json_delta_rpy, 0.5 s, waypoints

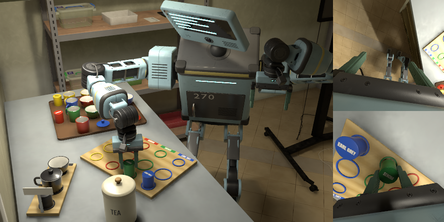R 528 -299 828, 0 0 -100, 33 -94 0, 43. L 391 202 1058, 0 0 -100, 0 -100 0, 110. Base. Camera 1619 42 1654, -87 -16 -46, -17 98 0

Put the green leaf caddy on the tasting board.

{"right": {"position": {"x": -0.1, "y": 0.1, "z": -5.9}, "rotation": {"roll": -0.1, "pitch": 0.5, "yaw": -0.4}, "grip": 0.30}, "left": {"position": {"x": 0.2, "y": 0.2, "z": 0.0}}, "base": {"forward": 0.0, "left": -0.1, "turn_left": 0.0}}
